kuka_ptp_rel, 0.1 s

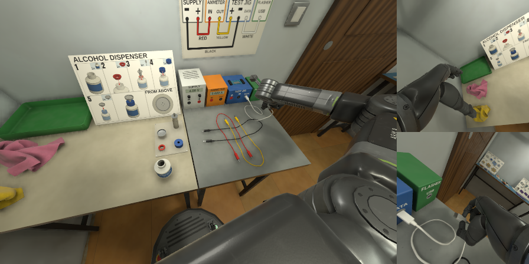R joints 90 79 -102 97 40 -87 119, 441 -602 47, 14 -18 -97, 0 -98 19, 3, tips 18 34 105, 18 58 108, 7 45 63, -10 43 56, -22 42 51. L joints 122 53 -55 77 77 -115 20, 461 383 480, 0 0 -100, -100 0 0, 96, tips 15 12 123, 21 -106 124, 4 -106 125, -13 -107 122, -28 -104 102. Torso joints 252. Base. Head -24 48. Camera 101 -32 513, 55 -27 -79, -40 -92 3

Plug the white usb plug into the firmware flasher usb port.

R: PTP_REL {A1 -0.67, A2 -1.70, A3 0.29, A4 -2.31, A5 0.87, A6 -1.04, A7 1.57}
R: GRIP(0.0)
